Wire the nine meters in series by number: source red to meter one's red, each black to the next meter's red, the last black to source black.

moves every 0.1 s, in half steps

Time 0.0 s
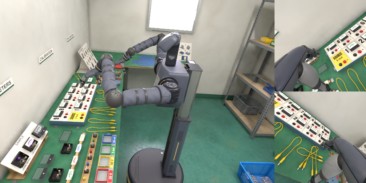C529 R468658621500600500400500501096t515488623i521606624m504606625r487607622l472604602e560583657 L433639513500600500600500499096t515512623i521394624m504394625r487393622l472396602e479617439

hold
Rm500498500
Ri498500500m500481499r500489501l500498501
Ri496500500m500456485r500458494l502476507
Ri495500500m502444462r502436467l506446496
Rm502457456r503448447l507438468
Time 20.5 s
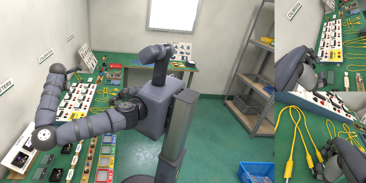C529 R464724573500600500420500560013t517527607i518567608m506543575r490540567l479539560e562661572 L412630466518598511552500415012t517472607i518434608m506456575r490460566l478461560e423623370

Rt500504500i500496500
Rt500505500i500495500
Ri500495500
Ri500495500
Ri500495500
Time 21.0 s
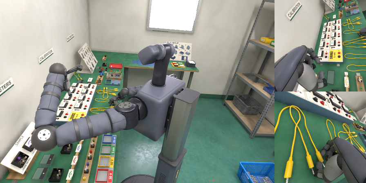C529 R464724573500600500420500560007t517531607i518562608m506543574r490540567l479539560e562661572 L412630466518598511552500415012t517472607i518434608m506456575r490460566l478461560e423623370

Rt500497500i500499500r500500499
Rt501506496i501493496m500500498r500500498l500500498
Rt502515492i503486491m500500497r500500497l501500497
Rt503521488i504482487m500500497r500500497
R500500500t502517491i503486491m500500497r500500497l501501497
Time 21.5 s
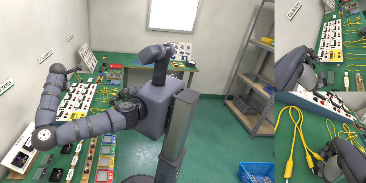C529 R464724573500600500420500560000t518535604i519557605m506543572r490540564l479539558e562661572 L412630466518598511552500415012t517472607i518434608m506456575r490460566l478461560e423623370

Rt503519490i504482490m500500497r500500497
Rm500500497r500500497l500500498
Ri504481488m500500497r500500497l500500498
Rt502518489m500500497l500500498
Rm500500497r500501497l500501498
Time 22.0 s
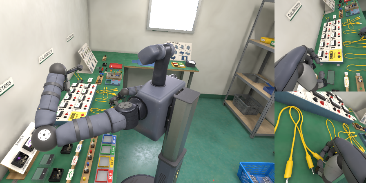C529 R464724573500600500420499560000t518536605i519556607m506543568r490540560l479540554e563661572 L412630466518598511552500414012t517472607i518434608m506456575r490460566l478461560e423623370

hold
R500498500m500500497r500501498l500501498
R500492500
R496482500m500501498r500501499
R489470500
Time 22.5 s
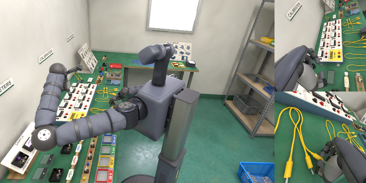C529 R463723573500600500420500560000t517537605i519556607m506544563r490541557l478541552e562660572 L412630466518598511552500415012t517472607i518434608m506456575r490460566l478461560e423623370

R475454497499498503500
R464444495500498504500i504481486m500501500r499501499l500501499
R453436495500496506500
R446432493502496506500
R444430494502496506500
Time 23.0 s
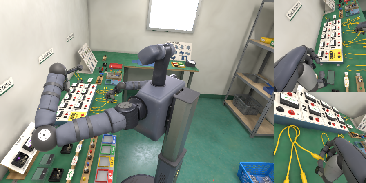C529 R453708572496600501418496558000t517537605i519556607m506545563r490542556l478542551e555657573 L412630466518598511552500415012t517472607i518434608m506456575r490460566l478461560e423623370

R444430494500496506500e452478504
R444430494500496506500e452476504
R446430493500496506500e451476502
R446430493500496506500
R448428495501496508500
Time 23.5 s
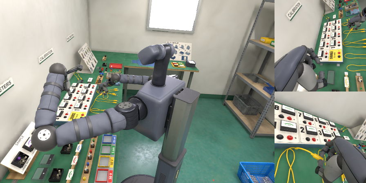C529 R438689571490600501417492555000t517537605i519556607m506545563r490542556l478542551e542652574 L412630466518598511552500415012t517472607i518434608m506456575r490460566l478461560e423623370

R458424497502496510500
R470420499502494510500
R484416502503492512500
R493414503501492513500
R497412503501492514500e507468512
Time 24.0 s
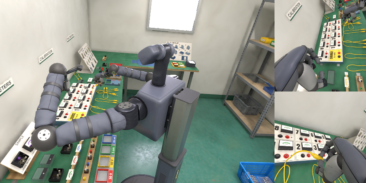C529 R431668571481598501415483549000t517537605i519556607m506545563r490542556l478542551e538645575 L412630466518598511552500414012t517472607i518434608m506456575r490460566l478461560e423623370

R497410503501492514500e507466512
R499410503501492514500e506470510
R497410503501492514500e501470508
R497410503503492514500
R498410505501492513500
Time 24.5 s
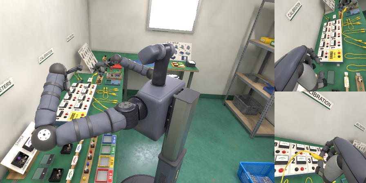C529 R429643571468595502415470543000t517537605i519556607m506545563r490542556l478542551e538636577 L412630466518598511552500414012t517472607i518434608m506456575r490460566l478461560e423622370

R498412505501492513500
R497412503501492513500
R496412501503492512500t504517489r500501500
R496412501503492512500
R495410504501492514500
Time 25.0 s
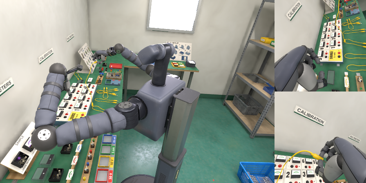C529 R428620572458591500415460536000t517537605i519556607m506545563r490543556l478542551e536629578 L412630466518598511552500415012t517472607i518434608m506456575r490460566l478461560e423622370

R497410503501492514500e492460501
R498410501503492512500
R498410494503492512500
R496408480501492513500
R496406469501494513500
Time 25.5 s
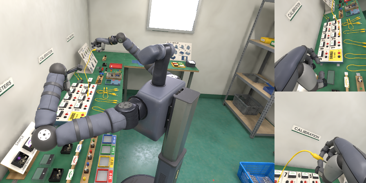C529 R427598572448586498418451529000t518537605i519556607m506545563r490543556l478542551e532619577 L412630466518598511552500415012t517472607i518434608m506456575r490460566l478461560e423623370

R496404463503494512500
R496402457503494512500
R498402456500494511500
R499404455500494511500
R498408458502494510500
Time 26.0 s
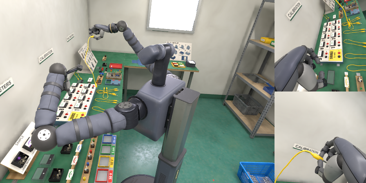C529 R425572561440580496422443524000t518537605i519556607m506545563r490543556l478542551e524606573 L412630466518598511552500415012t517472607i518434608m506456575r490460566l478461560e423623370

R497414460502494510500e482446477
R498434468501494508500
R501456480500496506500
R501480491
R500494500
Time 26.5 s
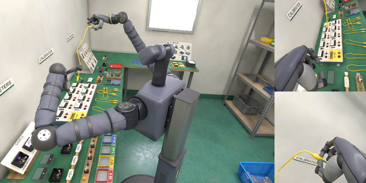C529 R425554553435576493425437520000t518537605i519556607m506545563r490543556l478542551e521597568 L412630466518598511552500415012t517472607i518434608m506456575r490460566l478461560e423623370

hold
hold
Rt504517490i504481485
hold
hold
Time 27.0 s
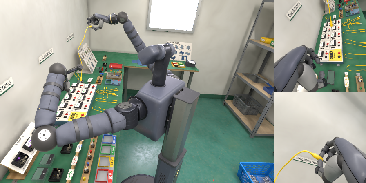C529 R425554553435575493425437520000t518537605i519556607m506545563r490543556l478542551e521597568 L412630466518598511552500414012t517472607i518434608m506456575r490460566l478461560e423623370

hold
hold
hold
hold
hold
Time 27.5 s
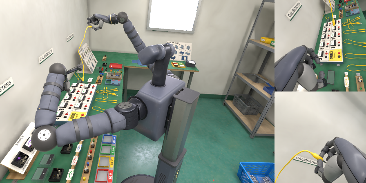C529 R425554553435575493425437520000t518537605i519556607m506545563r490543556l478542551e521597568 L412630466518598511552500414012t517472607i518434608m506456575r490460566l478461560e423623370

hold
hold
hold
hold
hold
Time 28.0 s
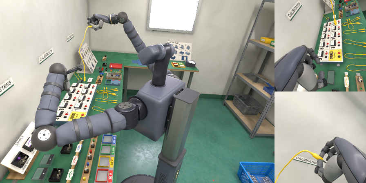C529 R425554553435575493425437520000t518537605i519556607m506545563r490543556l478542551e521597568 L412630466518598511552500415012t517472607i518434608m506456575r490460566l478461560e423623370

hold
hold
L499500513501498497500
R501500497 L497502529503496497500
R501500497502500499500 L495504553506492493500
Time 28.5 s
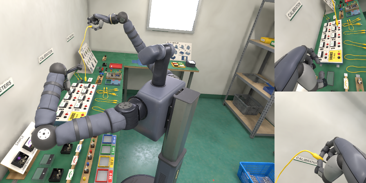C529 R425554552435575494425437520000t518537605i519556607m506545563r490543556l478542551e521597568 L411630469519597512553500415012t517472607i518434608m506456575r490460566l478461560e422623373

R501500497 L494504573507490491500
L493506587509488490500
L492506589511486489500
L492506589510486487500
L492506589510486487500
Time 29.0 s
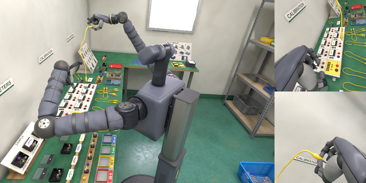C529 R425554552435576494425437519000t518537605i519556607m506545563r490543556l478542551e521596568 L410632491527594522562500422012t517472607i518434608m506456575r490460566l478461560e415626390

L493506591511486489500
L494506588511486489500
L495506586511486489500e495502562
L495506579509488490500
L496504560508490493500
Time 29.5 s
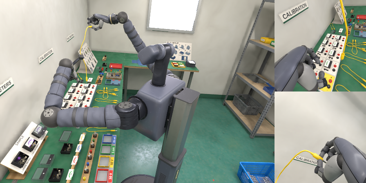C529 R425554552435576494425437519000t519537605i519556607m506545563r490543556l478542551e521596568 L408633515533588533571500430012t517472607i518434608m506456575r490460566l478461560e413627409

L496502538505494496500
L498500516504496499500
L500500504
hold
hold
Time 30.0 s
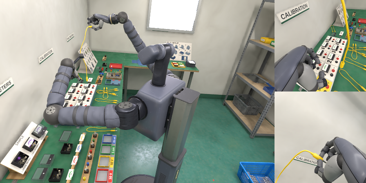C529 R425554552435576494425437519000t519537605i519556607m506545563r490543556l478542551e521596568 L407634520534586537573500432012t517472607i518434608m506456575r490460566l478461560e413628413

hold
hold
hold
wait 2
Rt503517491i505481484 L509504507
L518510519501500502500
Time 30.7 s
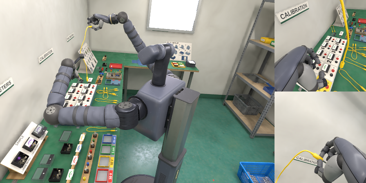C529 R425554552435576494425437519000t519536605i519556607m506545563r490543556l478542551e521596568 L409634521534586537573500432012t517472607i518434608m506456575r490460566l478461560e413628413

L530518533501500504500
L540524540
L540522542501500502500
L536518537501500504500
L529512529
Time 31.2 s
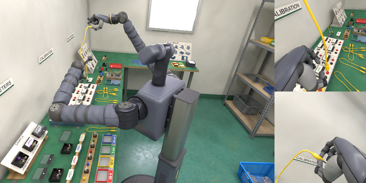C529 R425554552435576494425437519000t519536605i519556607m506545563r490543556l478542551e521596568 L417639530532587538573503432012t517472607i518434608m506456575r490460566l478461560e414631421

L521506522
L515502516
L508500510
L504500505
L503500501
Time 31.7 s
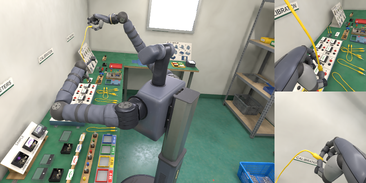C529 R425554552435576494425437519000t519536605i519556607m506545563r490543556l478542551e521596568 L420640534531587538573503432012t517472607i518434608m506456575r490460566l478461560e415631425

hold
hold
Lt500495500i500504500
Li500505500
Li500505500
Li501505500
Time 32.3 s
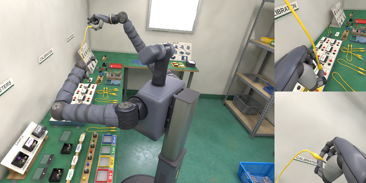C529 R425554552435576494425437519000t519536605i519556607m506545563r490543556l478542551e521596568 L421640534531587538573503432005t517467607i518439608m506456575r490460566l478461560e415631425

Lt500499500i501505500
Lt500498500i501505500
Lt500497500i500505500
Rt502517491 Lt501493496i501507496m500500498r500500499l501500499
Lt502485491i503514490m500500497r500500497l501500497
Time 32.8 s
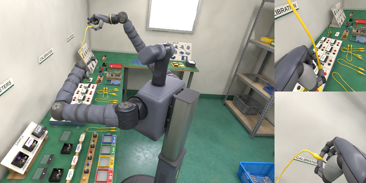C529 R425554552435576494425437519000t519536605i519556607m506545563r490543556l478542551e521596568 L421640534531587538573503432001t517466607i518443609m506456574r490460566l478461560e415631425

Lt503479485i505519484m500500497
Lm500500497r500500497
Lt503477485i505521484m500500497r500500497l501500498
Lm500500497l501500498
Lm500500497r500500497l501500498
Lt503478485m500500497r500500497l500500498
hold
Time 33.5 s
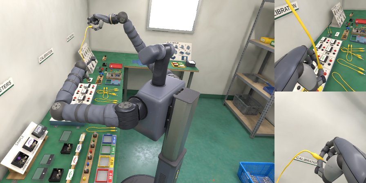C529 R425554552435576494425437519000t518536605i519556607m506545563r490543556l478542551e521596568 L420640534531587538573503432001t518465607i519443608m506456567r490460560l479460554e415631425

R501502502 L501502502m500500497r500499497l500500498
R495510510499500498500 L495510510
R489524521499500496500 L489520521m500500497l500499498
R479546539495498493500 L480538536
R472564554494496490500 L473554551498500501500m500499498r499499499
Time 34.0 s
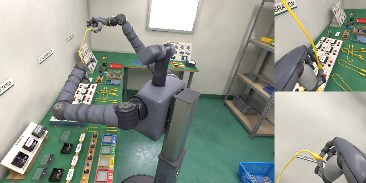C529 R423559556437577493423439520000t518536605i519556607m506545563r490543556l478542551e521599569 L418644538531587538573503432001t518465607i519443608m506456563r490459557l479460552e416633428

R467576563493494488500 L469564562497500503500e515512548
R467580563493494488500 L469566562r500499499l500499499
R470582555493494488500 L472568554499500503500
R476584544493494488500 L478574543
R483588528493496488500 L485578527r500499499
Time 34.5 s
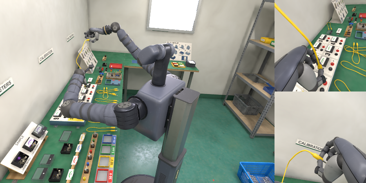C529 R415581571447583484416450519000t518536605i519556607m506545563r490543556l478542551e519608569 L411663553531588536573503431001t518465607i519443608m506455562r490458556l478459551e421638440

R488592518494496485500 L491584514
R494594511494494485500 L495588509
R494594507492494486500 L498588507e514534503
R496590506493496488500 L498584505
R496582506494496490500 L498576505
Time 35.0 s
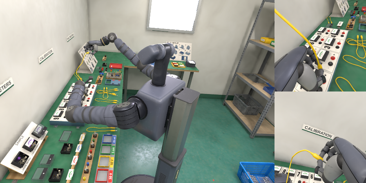C529 R413608574460588476409463518000t518536605i519556607m506545563r490543556l478542551e519620570 L409688556530588536573503431001t518465607i519443608m506455562r490457556l478459551e425648442

R498564505496496491500e505522502 L499560503
R499542503497496493500 L500540500
R501518502 L500518500
hold
hold
R500500500
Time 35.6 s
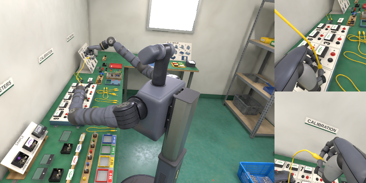C529 R413616575464589473407467516000t518536605i519556607m506545563r490543556l478542551e519623571 L409695557530588536573503432001t518465607i519443608m506455562r490457556l478459551e427652443

hold
Rt502516492i505481483
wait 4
R501510497 L499510496499500503500
R500524496 L498522494
R500538496 L498532494499500503500
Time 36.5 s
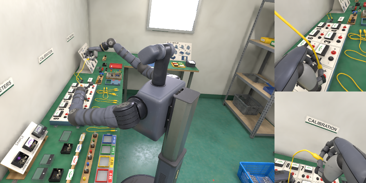C529 R413620574464589474407467516000t518536605i519556607m506545563r490543556l478542551e520625571 L409698556529589536573504432001t518465607i519443608m506455562r490457556l478459551e427653443

R499546496 L499532496
R499542496498500501500 L499524498498498501500
R501532497 L499516498
R501516497
hold
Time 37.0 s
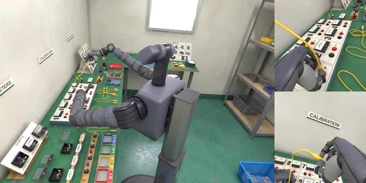C529 R413628574463589473407467517000t518536605i519556607m506545563r490543556l478542551e522631571 L408703555528589535573503432001t518465607i519443608m506455562r490457556l478459551e429655443

hold
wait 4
R503498501 Lt502478486i505522483
hold
hold
hold
